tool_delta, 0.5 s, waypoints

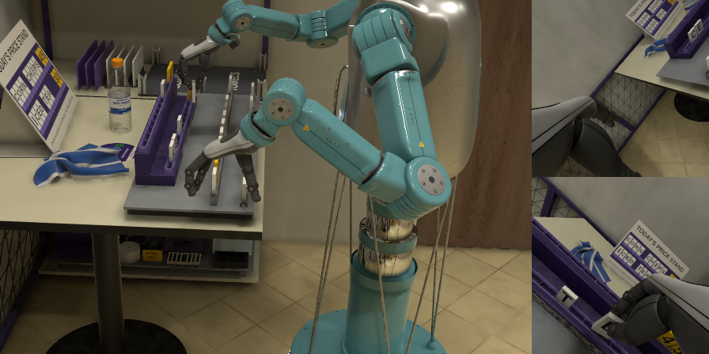R -169 663 1847, -5 100 0, -100 -5 1, 3, tips 14 37 125, 25 54 126, 6 57 125. L -49 624 1164, 0 100 0, 98 0 -22, 96, tips 15 12 123, 21 -106 124, 4 -106 125. Base. Camera 1599, 2 45 89, 100 -4 0

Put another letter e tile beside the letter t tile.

R540529512499500500497t503512496i499493498m500495498 L500500501500500500500 B500500500
